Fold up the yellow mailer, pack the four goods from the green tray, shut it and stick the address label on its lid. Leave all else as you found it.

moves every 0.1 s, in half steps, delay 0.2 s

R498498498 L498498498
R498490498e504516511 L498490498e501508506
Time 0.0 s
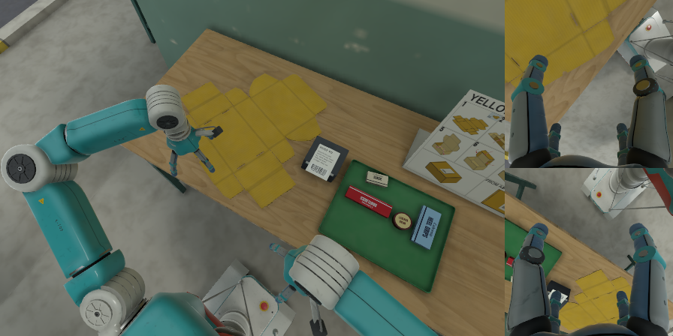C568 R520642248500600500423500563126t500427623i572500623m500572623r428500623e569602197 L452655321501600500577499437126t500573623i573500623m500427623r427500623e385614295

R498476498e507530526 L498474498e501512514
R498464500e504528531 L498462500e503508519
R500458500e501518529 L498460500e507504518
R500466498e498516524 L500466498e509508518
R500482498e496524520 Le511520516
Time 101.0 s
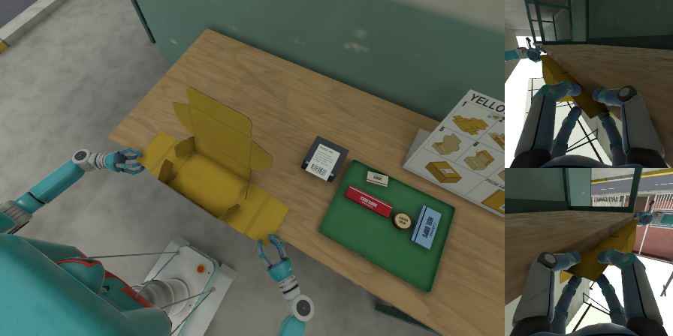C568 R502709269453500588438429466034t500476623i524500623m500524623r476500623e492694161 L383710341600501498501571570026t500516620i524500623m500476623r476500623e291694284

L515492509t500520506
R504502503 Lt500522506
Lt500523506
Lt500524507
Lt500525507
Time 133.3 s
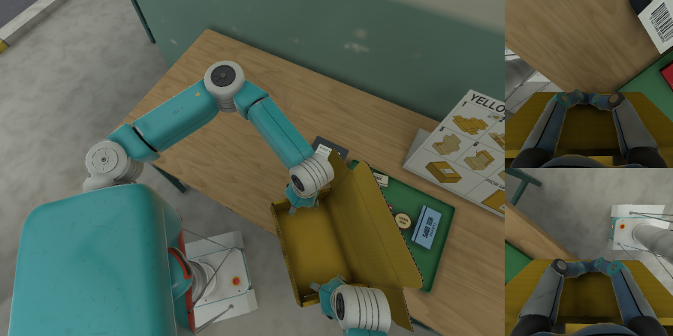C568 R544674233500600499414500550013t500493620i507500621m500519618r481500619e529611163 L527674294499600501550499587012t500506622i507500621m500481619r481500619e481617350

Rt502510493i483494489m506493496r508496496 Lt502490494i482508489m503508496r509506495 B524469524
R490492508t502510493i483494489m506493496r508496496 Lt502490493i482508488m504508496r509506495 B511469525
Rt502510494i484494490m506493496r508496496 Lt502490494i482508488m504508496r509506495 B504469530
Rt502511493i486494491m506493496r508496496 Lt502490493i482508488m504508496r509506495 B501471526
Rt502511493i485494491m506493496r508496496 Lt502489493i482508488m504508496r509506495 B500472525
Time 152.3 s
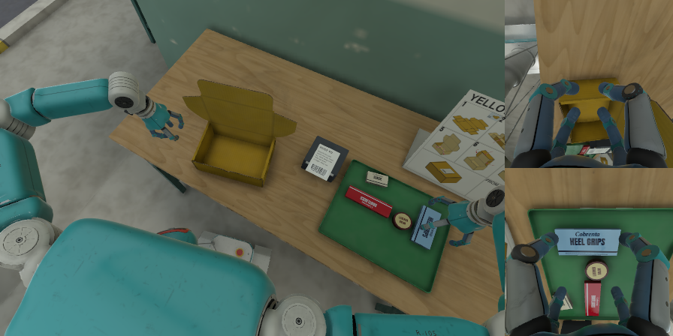C568 R631686279500600500403500476103t500442623i558500623m500558623r441500623e593611221 L427671351523597504454507588040t500526623i526500623m500473623r474500623e345618326

R498550498
R500532498
R500524498
R500522498
R498512500
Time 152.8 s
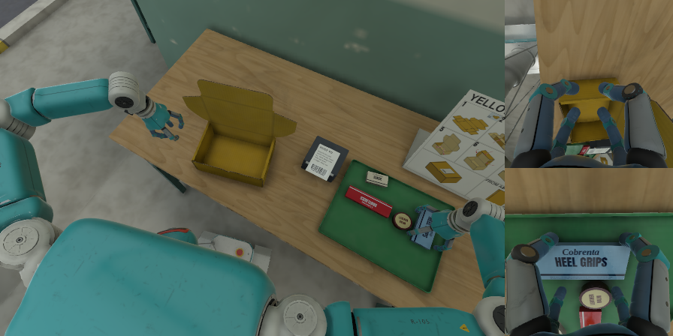C568 R631703277500600500403500476103t500442623i558500623m500558623r441500623e594617224 L427671351523597504454507588040t500526623i526500623m500473623r474500623e345618326

hold
hold
Rt500506500i496500500m500496500r504500500
Ri495500500m500495500r505500500
hold
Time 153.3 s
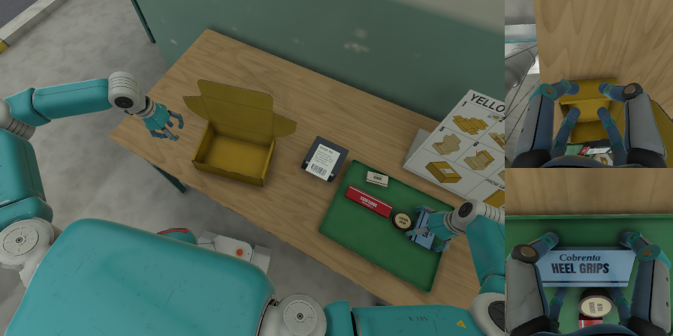C568 R631705277500600500403500476103t500442623i559500623m500558623r441500623e594618225 L427671351523597505454507588040t500526623i526500623m500473623r474500623e345618326

Ri494500500m500495500r505500500
Ri494500500m500494500r505500500
Rt500501500i493500500r505500500
Rt500502500i493500501m500494500r505500500
Ri493500501m500494500r505500500
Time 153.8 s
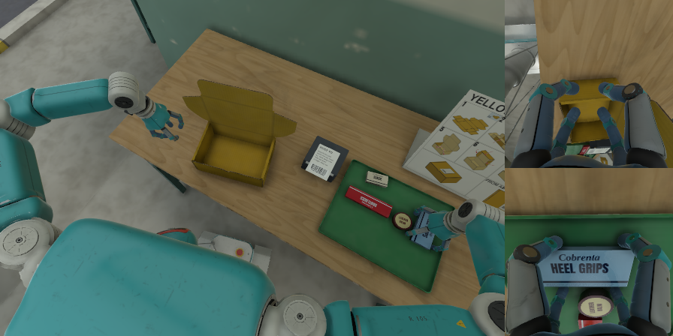C568 R630705277500600499403500476094t500447623i556500622m500555623r448500623e594618225 L427671351523597504454507588040t500526623i526500623m500473623r474500623e345618326

Rt500503500i493500501m500494500r505500500
Rt500503500m500494500r505500500
Rt500500501m500494500r501500500
Rt500498500m500494500
Rt500500501i498500500m500499500r501500500
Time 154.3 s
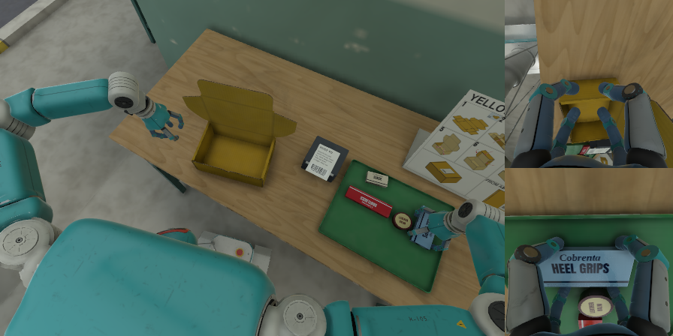C568 R631705277500600499403500476085t500450623i552500623m500548623r452500623e594618225 L427671351523597505454507588040t500526623i526500623m500473623r474500623e345618326

Rt500507500i490500501m500492500r510500500
Rt500513499i481500499m500483498r518500498
Rt500516498i475500497m500477496r523500496
R500500500i475500497
R498486502502502500500
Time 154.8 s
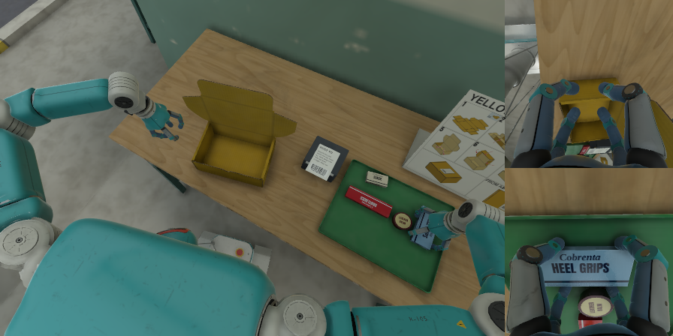C568 R631705277500600500403500476080t500451623i551500623m500544623r455500623e594618225 L427671351523597505454507588040t500526623i526500623m500473623r474500623e345618326

R491466502502504500500i477500498
R476438510500508500500i478500498
R460420517500514500500
R449418523500520500500
R440424528500522500500
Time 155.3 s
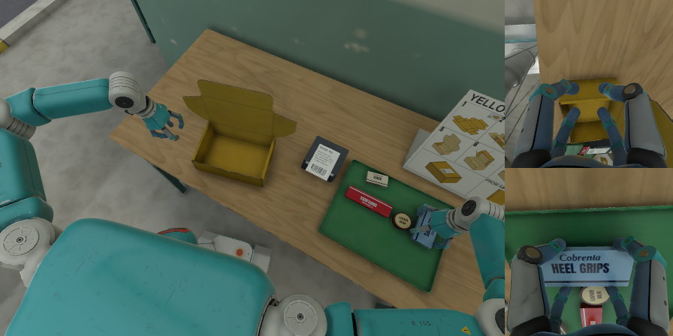C568 R628699278500600500402500479078t500452623i549500623m500543623r456500623e594615222 L427671351522597504454507588040t500526623i526500623m500473623r474500623e345618326

R429442532500526502500
R420458538500530502500e496484509
R413474543500534502500e498490520
R406484546500536500500e499494526
R402492545500536500500
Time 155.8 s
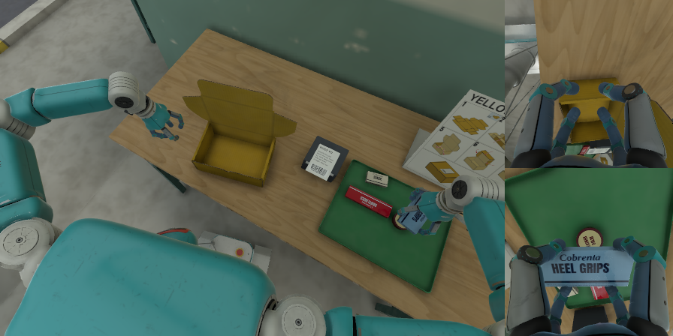C568 R611682287500600500400500502078t500452623i549500623m500543623r456500623e592609220 L427672351522597504454507588040t500526623i526500623m500473623r474500623e345618326

R404490545500536502500
R404490545500538502500
R404490545500538502500
R402490545500536502500
R402490545500536500500
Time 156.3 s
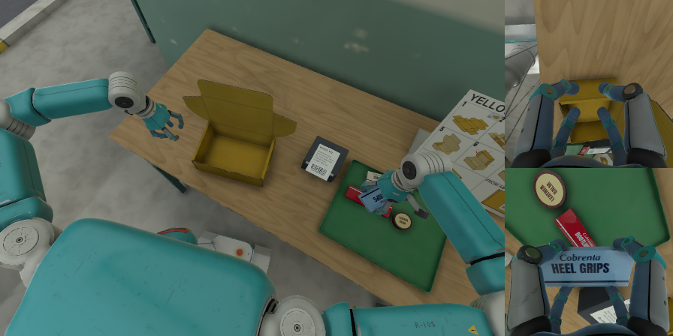C568 R585679300500600500407500536078t500452623i549500623m500543623r456500623e592608230 L427671351523597504454507588040t500526623i526500623m500473623r474500623e345618326

R404490545500538500500e483500570
R404490545502538502500e476494573
R404490545500538502500
R402490545500536500500
R402490545500534500500
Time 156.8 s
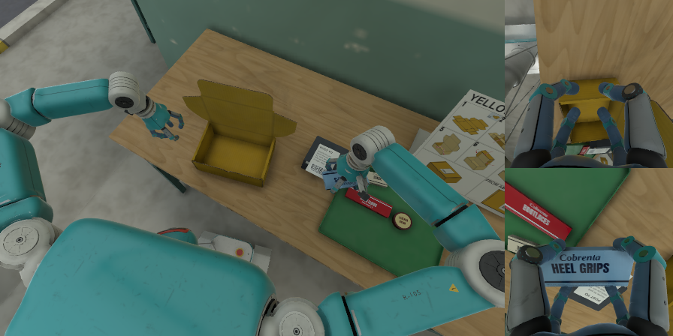C568 R558677313500600500424500565078t500452623i549500623m500543623r456500623e588609249 L427672351523597504454507588040t500526623i526500623m500473623r474500623e345618326

R403490543500532500500
R403494539500526502500
R402496537502518502500e442496571
R400498534502510500500
R398500534
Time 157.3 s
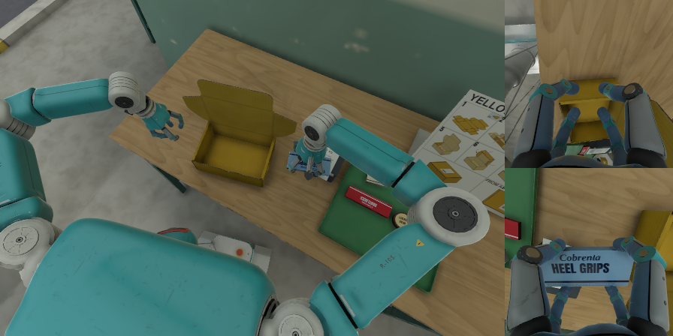C568 R532676326500600499447500585078t500452623i549500623m500543623r456500623e576610270 L427672351523597505453507588040t500526623i526500623m500473623r474500623e345618326

R398502532
R399502530
R397502530i478501497m501480496r520501496
R397502532i478501497m501480496r520501496e412508549
R398502532i478501497m501480496r520501496e407504542
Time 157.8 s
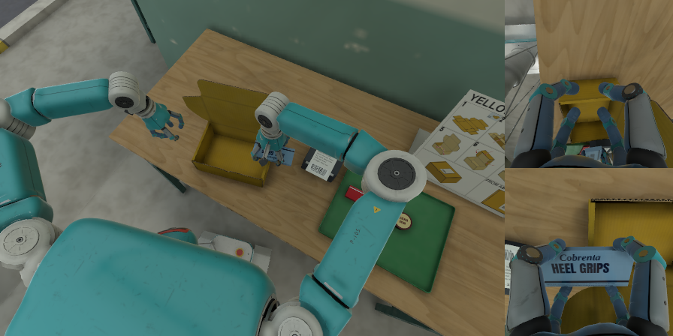C568 R504676336500600500451500587078t500452623i549500623m500543623r456500623e557611288 L427672351522597504454507588040t500526623i526500623m500473623r474500623e345618326

R398502532i478501497m501480496r520501497e404508535
R401504531i478501497m501480496r520501497e403516529
R405508527500500502500i478501497m501480496r520501497e400520524
R425530521i478501497m501480496r520501496
R450552515i478501497m501480496r520501496
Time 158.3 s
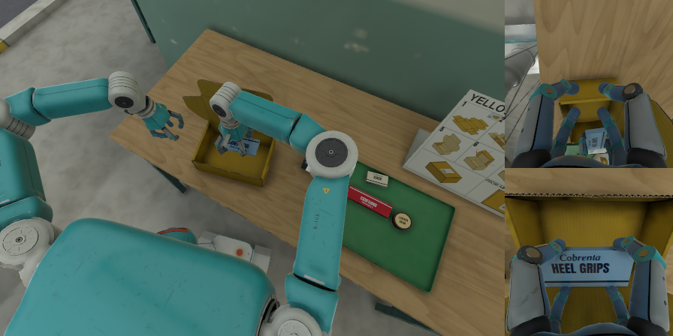C568 R476678345500600500451500587078t500452623i549500623m500543623r456500623e531613299 L427671351523597505453507588040t500526623i526500623m500473623r474500623e345618326

R476576508i478502497m501480496r520502496
R492588501i478502497m501480496r520502496
R500580498i478502497m501480496r520502497
R500560498i478502497m501480496r520502497
R500542500i478502497m501480496r520502497
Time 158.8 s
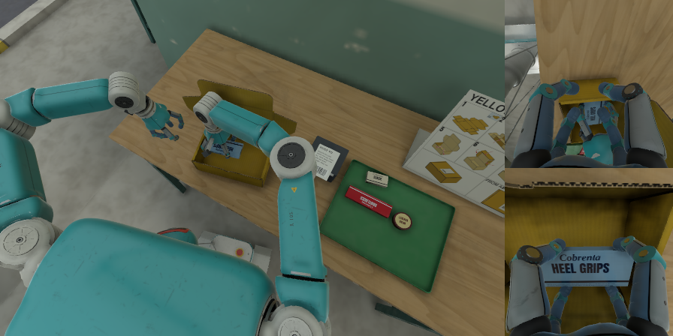C568 R464695349500600500451500587078t500452623i549500623m500543623r456500623e517625302 L427671351523597504454507588040t500526623i526500623m500473623r474500623e345618326

R500526498i478502497m501480496r520502496
R500510498i478502497m501480496r520502496e496502501
Ri478502497m501480496r520502496
Ri478502497m502480496r520502497
Ri478502497m502480496r520502497
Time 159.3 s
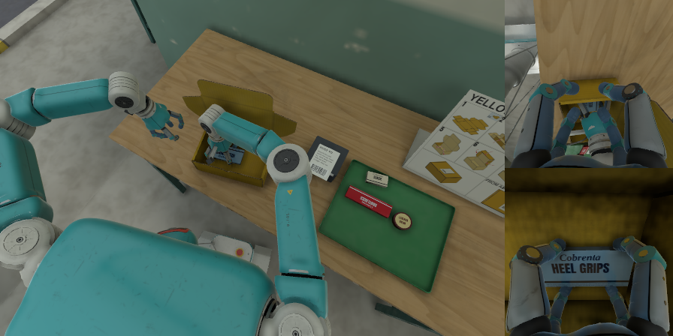C568 R464706349499600500451500587078t500452623i549500623m500543623r456500623e516632301 L427672351523597504454507588040t500526623i526500623m500473623r474500623e345618326

R500498498500502500500t500510499i483501498m501485498r515501498
Rt500503500i494500500m500495500r505500500
Rt500499500i501500500m500501500r499500500
Rt500498500i502500500m500502500r498500500
Rt500497500i503500500m500503500r497500500
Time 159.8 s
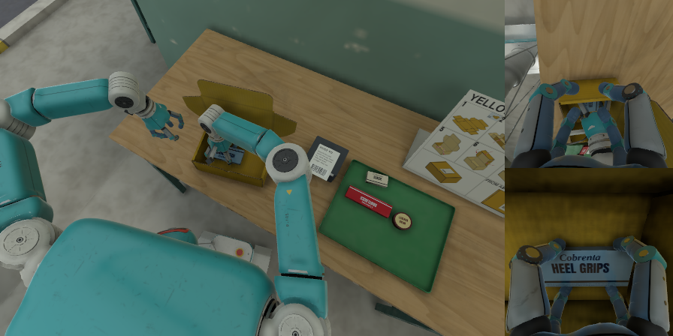C568 R464706349500600500452500588079t500451623i550500623m500543623r456500623e515631301 L427672351523597504454507588040t500526623i526500623m500473623r474500623e345618326

Rt500496500i503500500m500504500r496500500
Rt500495500i505500500m500509500r491500500
R500498500r491500500
Rt500499500i501500500m500505500r491500500
Rt500502500i498500500r494500500
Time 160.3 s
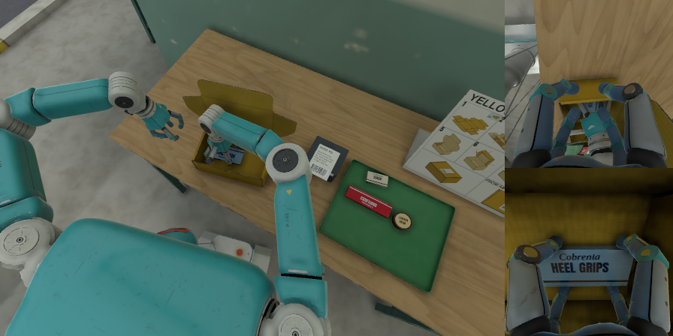C568 R464706349500600500452500588089t500446623i554500623m500549623r452500623e515631301 L427671351523597504454507588040t500526623i526500623m500473623r474500623e345618326

Rr495500500
Rr497500500
Rr499500500
hold
R500490498i498500500m500498500
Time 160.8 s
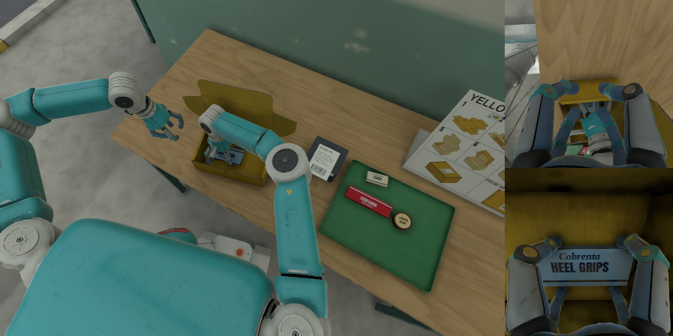C568 R464706349500600500452500588094t500446623i554500623m500554623r443500623e515632301 L427672351523597504454507588040t500526623i526500623m500473623r474500623e345618326

R500452498t500505500i492500500m500492500r508500500
R500412498t500508500i486500500m500487500r514500501
R503396496t500499500i501500500m500502500r502500500
R509400494r498500500e519440497
R533424486500502500500m500508500e540446493 Le498500500
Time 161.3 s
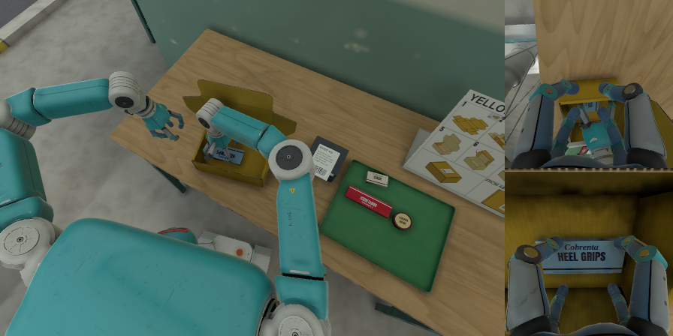C568 R465696349500600500452500588084t500450623i548500623m500548623r449500623e517626302 L427672351523597504454507588040t500526623i526500623m500473623r474500623e345618326

R561450479500504500500
R585472471500506500500
R598484467500506500500
R600490464498506500500
R600490466498508500500e590484462
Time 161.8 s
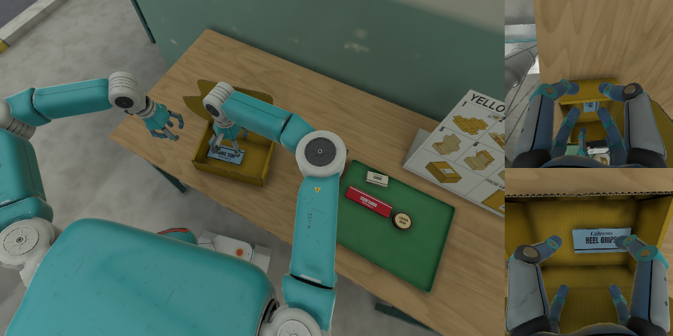C568 R477679345500600501454499589093t500447623i553500623m500553623r447500623e532614299 L427672351523597504454507588040t500526623i526500623m500473623r474500623e345618326

R602490466500508500500e585482457
R602490466500506498500
R602492464498506498500
R602492464498508500500
R602492464500508500500
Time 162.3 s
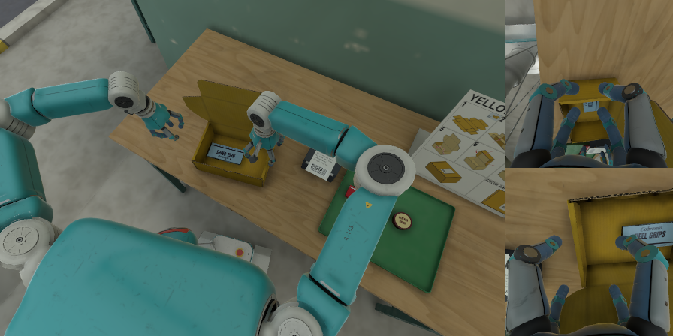C568 R505677335500600501460499592093t500447623i553500623m500553623r447500623e558610287 L427671351523597504454507588040t500526623i526500623m500473623r474500623e345618326

R600492464500506500500e563490432
R599496461500508500500e558490429
R597500459500508500500e554496427
R598504455500508500500e548500426
R598506453498508500500e542500424
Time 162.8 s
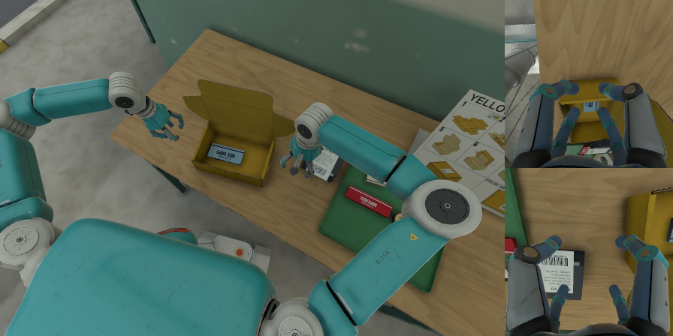C568 R533676325500600500467500594093t500447623i553500623m500553623r447500623e577608269 L427672351523597504454507588040t500526623i526500623m500473623r474500623e345618326

R596506453498508498500
R596508453500508498500
R597508451500508500500
R597508451500510500500
R596506453500510500500
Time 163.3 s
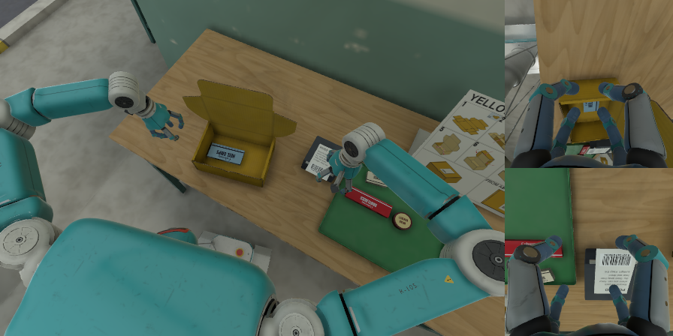C568 R559678313500600500474500597093t500447623i553500623m500553623r447500623e588608248 L427672351523597504454507588040t500526623i526500623m500473623r474500623e345618326

R596506453500508500500
R596508453500508500500
R596508453500508498500
R596508453500508498500
R596508453500508500500
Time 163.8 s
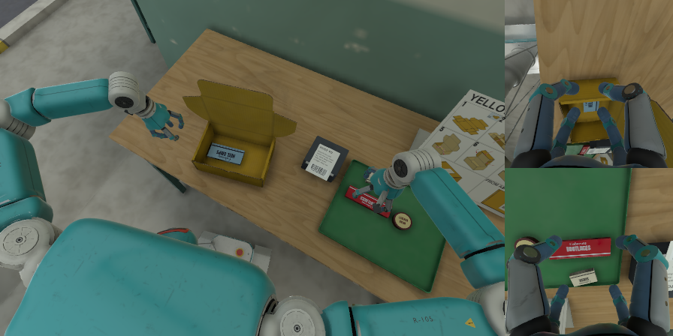C568 R586681300499600500482500598093t500447623i553500623m500553623r447500623e592609230 L427671351523597504454507588040t500526623i526500623m500473623r474500623e345618326

R594508452500508500500
R590506456500508498500
R554502471
R518500491500502500500
R500498500
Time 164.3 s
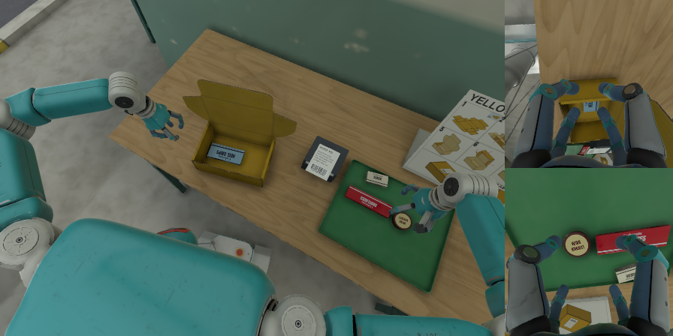C568 R612683287500600500490500599093t500447623i553500623m500553623r447500623e593609220 L427671351523597504454507588040t500526623i526500623m500473623r474500623e345618326

hold
hold
hold
R501530494t500507500i495500500m500495500r505500500e501500508
R502564490
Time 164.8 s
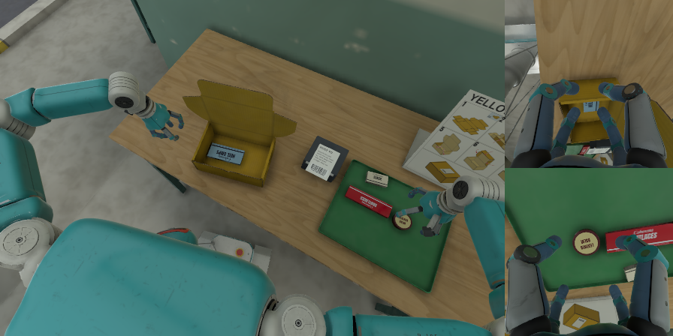C568 R614684286500600500491500600093t500447623i553500623m500553623r447500623e593609220 L427671351523597504454507588040t500526623i526500623m500473623r474500623e345618326

R501574492i495500500m500495500
R501568494t500502500i495500500m500495500r505500500
R500550498i495500500m500495500r505500500
R500532498t500496500i499500500m500499500r501500500
R500524498t500502500i493500500m500493500r507500500
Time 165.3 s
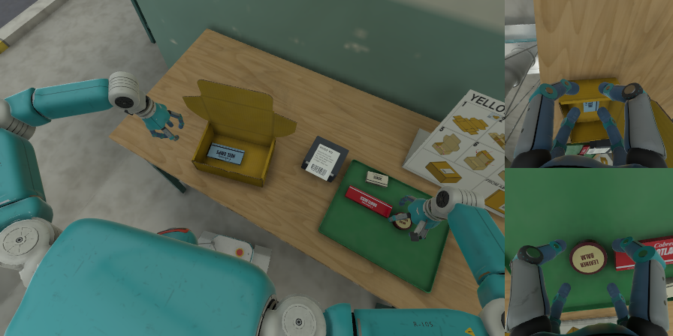C568 R614700284500600500491500600081t500453623i547500623m500547623r453500623e593612223 L427672351523597504454507588040t500526623i526500623m500473623r474500623e345618326

R500520498t500503500i499500500m500499500r501500500
R498512498t500505500i494500500m500494500r506500500
Rt500511499i487500498m500487498r514500498
Rt500501500i502500500m500501500r499500500
Rr496500500
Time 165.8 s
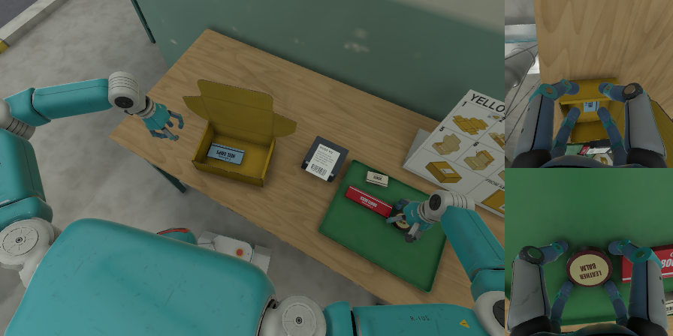C568 R615705284500600500491500600073t500455623i542500623m500542623r457500623e594615226 L427671351523597505454507588040t500526623i526500623m500473623r474500623e345618326

Rr490500501
Rt500496500r492500500
Rt500504500i496500500m500495500r503500500
Rm500495500
hold
Rt500505500i495500500m500495500r505500500
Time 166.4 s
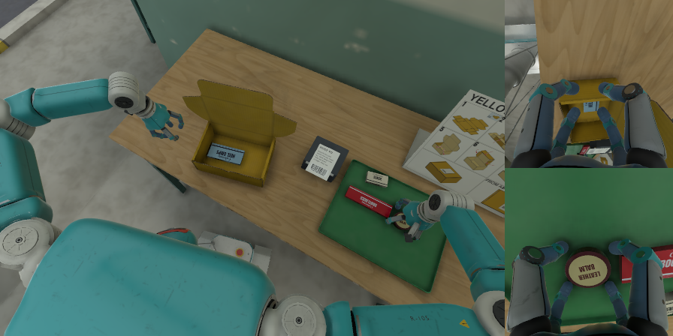C568 R614705284500600500491500600073t500456623i543500623m500543623r456500623e594615226 L427671351523597504454507588040t500526623i526500623m500473623r474500623e345618326

Rt500505500i495500500m500495500r505500500
Rt500505500m500495500
Rt500505500i495500500m500495500r505500500
Rt500505500i496500500m500495500r504500500
Rt500505500i496500500m500495500r504500500
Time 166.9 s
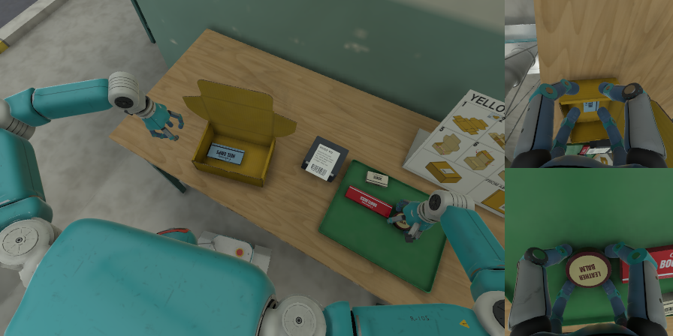C568 R615705284500600500491500600061t500462623i536500623m500536623r463500623e594615226 L427671351523597504454507588040t500526623i526500623m500473623r474500623e345618326

R500502500t500505500i501500500m500495500r499500500
Rt500503499i496500499m500496499r504500499
Rt500509498i488500497m500488497r512500497
Rt500514496i480500494m500481493r520500494
Rt500515495i479500493m500479492r520500493
R500498500m500480493r520500494
R498484502t500514496m500481493
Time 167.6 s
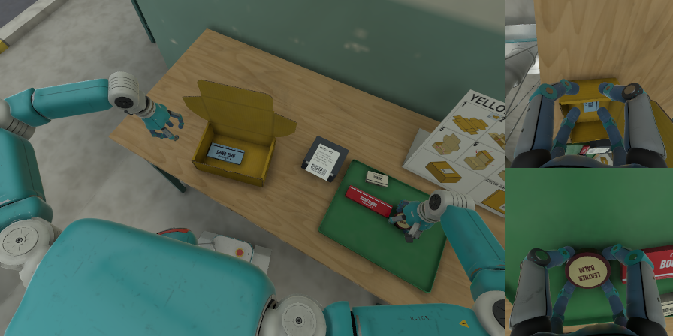C568 R615705284500600500491500600052t500466623i532500623m500531623r467500622e594615226 L427671351523597504454507588040t500526623i526500623m500473623r474500623e345618326

R493464503r519500494
R478436508500498500500
R463416515500494500500
R451414523500492500500
R442424528500492500500
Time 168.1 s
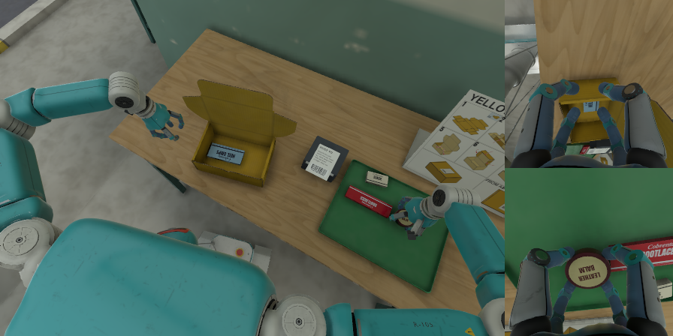C568 R611696286500600500489500599052t500466623i532500623m500531623r467500622e593612224 L427671351523597504454507588040t500526623i526500623m500473623r474500623e345618326

R429444534500490500500
R420462538500488500500
R411476543500486500500e497494540
R404484545500486500500e495494550
R402488547500486500500
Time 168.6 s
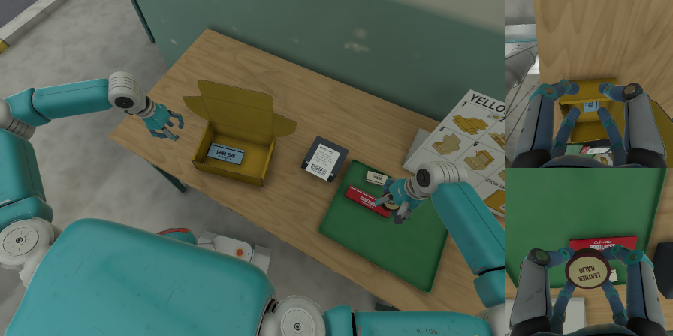C568 R593681295500600500480500598052t500466623i532500623m500531623r467500622e592608224 L427671351523597504454507588040t500526623i526500623m500473623r474500623e345618326

R402490547500486502500
R402488547500486502500
R402488547500486500500
R402488547500486500500
R402488545500486500500e472496576
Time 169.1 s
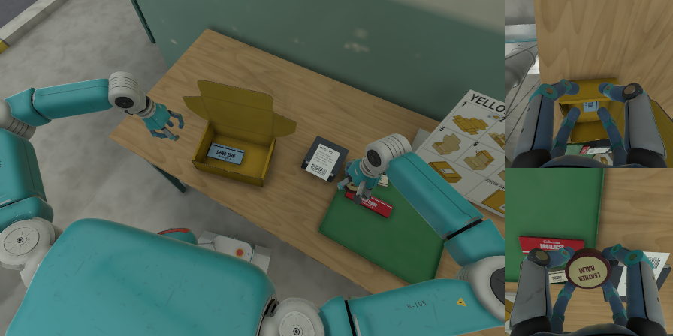C568 R566678309500600500467500594052t500466623i532500623m500531623r467500622e590608241 L427671351523597505454507588040t500526623i526500623m500473623r474500623e345618326

R404488545502486500500e465496577
R402488545502488502500e459498578
R401492541500490502500
R400494536500490500500
R397498530
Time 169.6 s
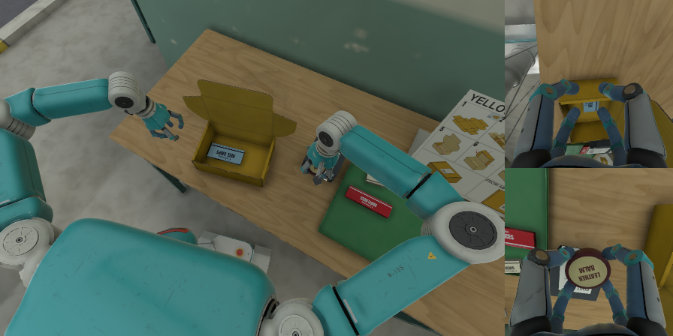C568 R539676322500600500456500590052t500466623i532500623m500531623r467500622e582608262 L427671351523597505453507588040t500526623i526500623m500473623r474500623e345618326

R396500524502496500500
R395502517e436498561
R394504515
R394506513
R398512514
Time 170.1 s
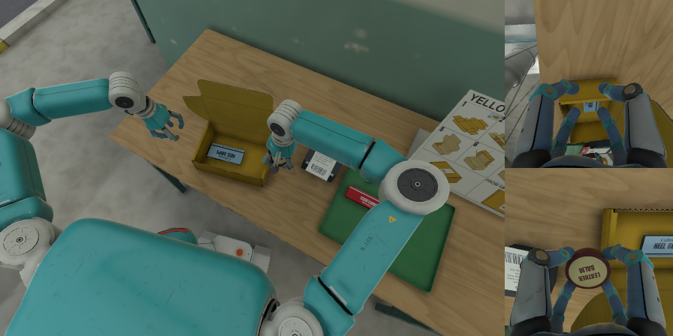C568 R511677330500600500451500587052t500466623i532500623m500531623r467500622e566609281 L427672351522597504454507588040t500526623i526500623m500473623r474500623e345618326

R419530511
R444552506
R473576503e472544521
R492590501e483546513
R498580498
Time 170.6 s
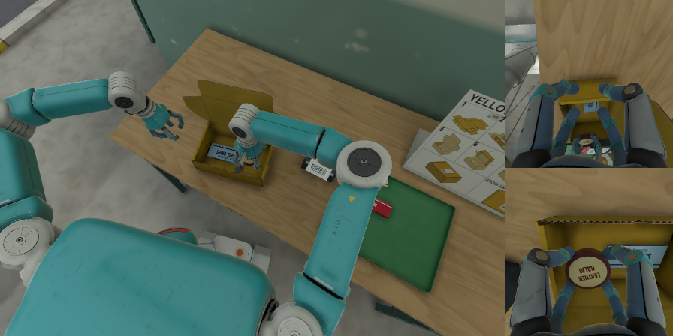C568 R489686333500600500451500587052t500466623i532500623m500531623r467500622e549614293 L427671351523597504454507588040t500526623i526500623m500473623r474500623e345618326

R500562498500500500500
R500542498
R500528498
R500512498
hold
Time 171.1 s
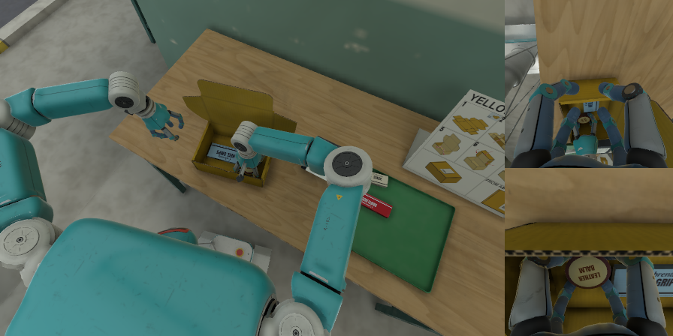C568 R489705333500600500451500587052t500466623i532500623m500531623r467500622e546625296 L427671351523597504454507588040t500526623i526500623m500473623r474500623e345618326

hold
Rt500507498i490500497m500490497r510500497
Rt500499500i499500500m500499500r501500500
Rt500498500i501500500m500501500r499500500
Rt500497500i503500500m500503500r497500500
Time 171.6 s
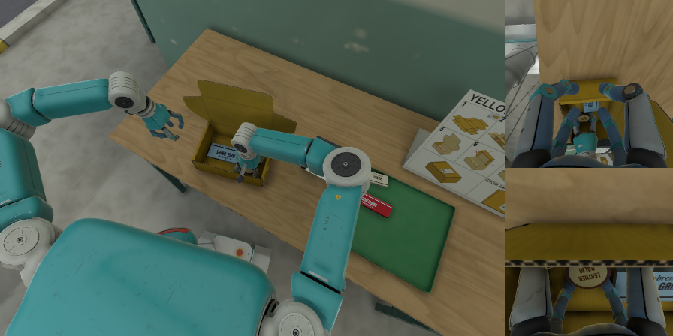C568 R489706333500600500451500587052t500466623i532500623m500532623r467500622e546626296 L427672351523597504454507588040t500526623i526500623m500473623r474500623e345618326

Rt500497500i503500500m500504500r496500500
Rt500493500i509500500m500510500r492500500
Rt500486500i517500500m500517500r482500500
Rt500488500i515500500r482500500
Ri512500500r484500500
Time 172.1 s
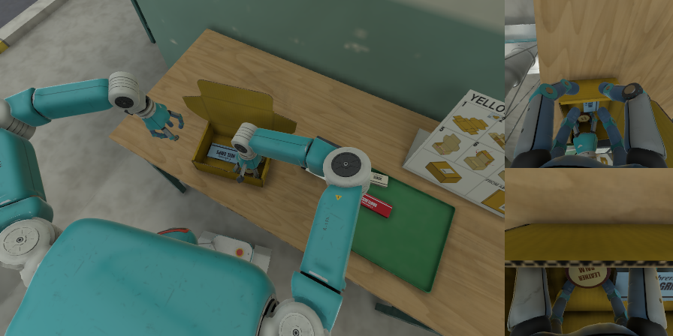C568 R489706333500600500451500587065t500460623i538500623m500538623r461500623e546626296 L427672351523597504454507588040t500526623i526500623m500473623r474500623e345618326

Ri504500500r489500499
Rr499500500
Rr504500500
Rr506500501
R500496500
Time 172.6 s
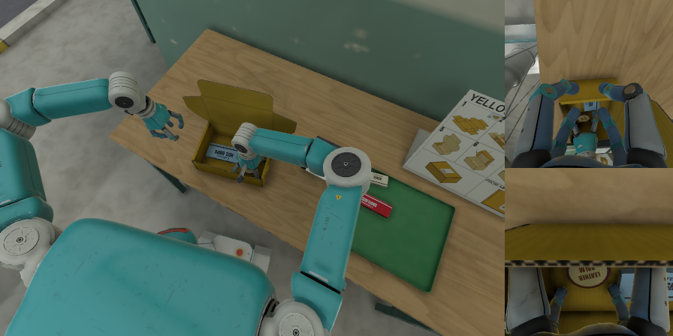C568 R489706333500600500451500587088t500449623i551500623m500550623r444500623e546626296 L427672351523597504454507588040t500526623i526500623m500473623r474500623e345618326

hold
Rr502500500
R498478498
R498444498
R500416498
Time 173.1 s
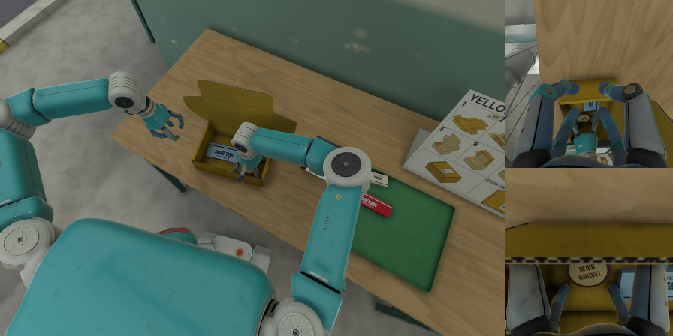C568 R489705333500600500451500587088t500449623i551500623m500551623r449500623e546626296 L427672351523597504454507588040t500526623i526500623m500473623r474500623e345618326

R503404496
R513408496e515444486
R530424493500502500500
R557446490500504500500
R580468486500506500500
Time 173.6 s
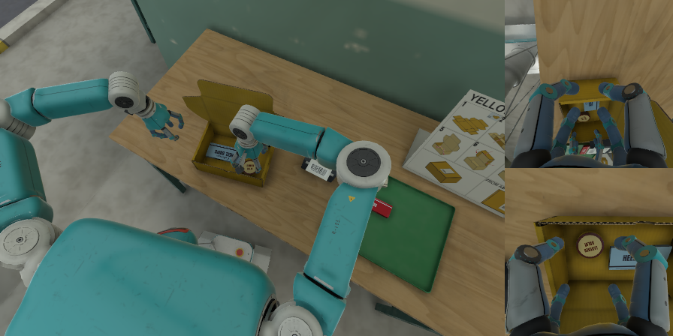C568 R491683333500600501452499587088t500449623i551500623m500551623r449500623e549614293 L427671351523597504454507588040t500526623i526500623m500473623r474500623e345618326

R595482483498506500500
R599488484498506500500
R601488484500506500500e563492445
R599488482500506500500e558486441
R598492477500508500500
